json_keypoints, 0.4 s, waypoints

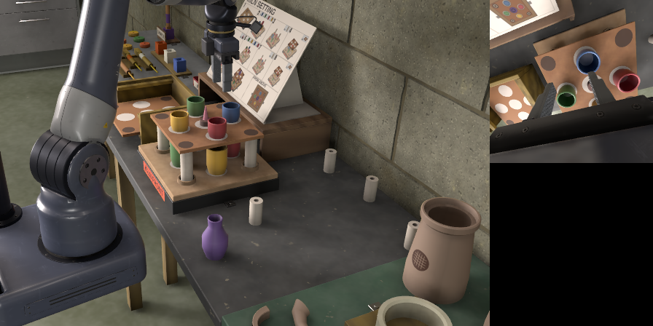R 503 199 233, 2 0 -100, -15 -99 -1, 55. Base. Camera -187 -949 760, 48 72 -49, 84 -54 3
{"arm": {"points": [500.3, 199.2, 353.1, 508.8, 236.7, 233.3, 497.6, 162.2, 232.9]}, "base": [0.0, 0.0, 0.000]}

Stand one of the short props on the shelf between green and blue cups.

{"arm": {"points": [619.3, 105.7, 325.2, 638.3, 141.2, 206.1, 627.1, 66.8, 205.9]}, "base": [0.0, 0.1, 0.000]}
